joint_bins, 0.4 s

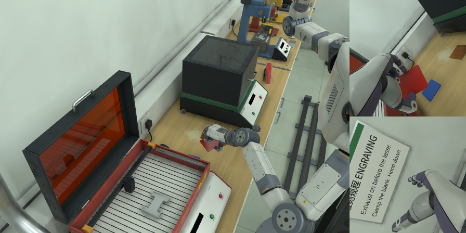R joints 75 64 2 125 51 -98 134, 432 -400 814, 90 41 16, 44 -87 -20, 96, tips 15 -12 123, 21 106 124, 4 106 125, -13 107 122, -28 104 102. L joints 30 32 -58 114 9 -51 34, 521 11 173, 35 -15 -93, -73 57 -37, 33, tips 15 -14 113, 16 -79 114, 6 -45 62, -10 -42 56, -22 -41 51. Torso joints 823. Base. Camera 453 956 1078, 18 -75 -63, -97 -23 0

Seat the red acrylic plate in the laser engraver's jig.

129 128 127 128 128 128 128 255 128 128 128 128 128 128 128 128 128 128 128 128 128 128 128 111 143 160 139 100 156 149 48 128 128 128 128 128 128 128 128 128 128 128 128 128 128 128 128 128 128 128
